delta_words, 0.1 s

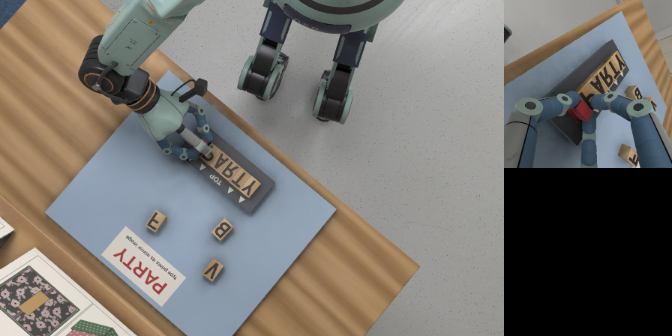R -96 1330 194, 58 69 -44, -33 -29 -90, 19, tips 0 -20 146, 11 6 143, -17 11 146. Base. Camera 1386, 0 99 12, 100 0 0

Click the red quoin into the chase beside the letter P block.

R right 1 down 11 away 1 tipaway 0 close 17t501508497i497499499m505489496
